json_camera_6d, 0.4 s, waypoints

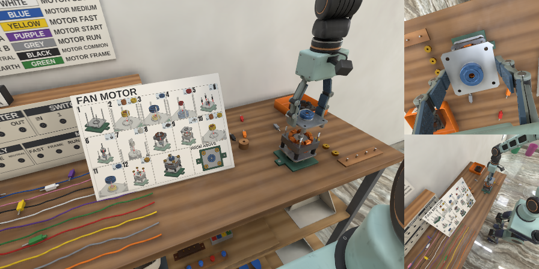R 300 -53 598, 6 81 59, -94 25 -25, 83. Base. Camera 489, -6 -81 -59
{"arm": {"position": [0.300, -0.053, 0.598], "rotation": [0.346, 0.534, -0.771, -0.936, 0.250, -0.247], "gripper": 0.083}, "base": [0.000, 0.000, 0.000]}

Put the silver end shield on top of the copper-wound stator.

{"arm": {"position": [0.299, -0.049, 0.601], "rotation": [0.337, 0.536, -0.774, -0.939, 0.245, -0.240], "gripper": 0.073}, "base": [0.000, 0.000, 0.000]}
